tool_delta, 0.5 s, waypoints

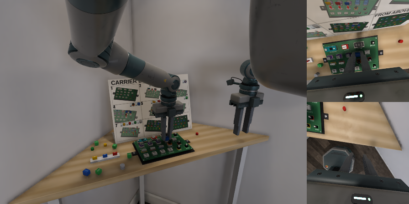R 370 352 645, 0 100 0, 93 0 36, 40. L 58 408 693, -2 100 5, 93 0 36, 19. Base. Camera 449, 0 32 95, 100 0 0

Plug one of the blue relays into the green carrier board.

R500500500500500500500 L499499501500500500515 B500500500
